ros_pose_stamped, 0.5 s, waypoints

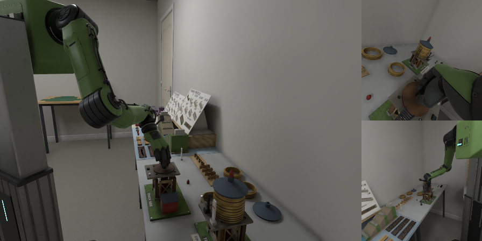R 194 -441 147, 5 -12 -99, -53 -84 8, 8, tips 15 35 124, 24 58 125, 6 57 125, -10 43 56. Base. Camera -434 -819 524, 87 42 -26, 44 -90 3
pose: {position: {x: 0.1941, y: -0.4410, z: 0.1472}, orientation: {x: 0.959, y: -0.274, z: 0.043, w: 0.051}}
gripper: {position: 0.0078}
thumb: {thumb_x: 0.0155, thumb_y: 0.0349, thumb_z: 0.1238}
index: {index_x: 0.0240, index_y: 0.0581, index_z: 0.1250}
middle: {middle_x: 0.0057, middle_y: 0.0574, middle_z: 0.1246}
ring: {ring_x: -0.0100, ring_y: 0.0430, ring_z: 0.0555}
base: {forward: 0.0000, left: 0.0000, turn_left: 0.000}

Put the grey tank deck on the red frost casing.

pose: {position: {x: 0.1964, y: -0.4397, z: 0.1344}, orientation: {x: 0.960, y: -0.275, z: 0.041, w: 0.041}}
gripper: {position: 0.0000}
thumb: {thumb_x: 0.0164, thumb_y: 0.0444, thumb_z: 0.1210}
index: {index_x: 0.0228, index_y: 0.0525, index_z: 0.1232}
middle: {middle_x: 0.0063, middle_y: 0.0530, middle_z: 0.1224}
ring: {ring_x: -0.0100, ring_y: 0.0426, ring_z: 0.0559}
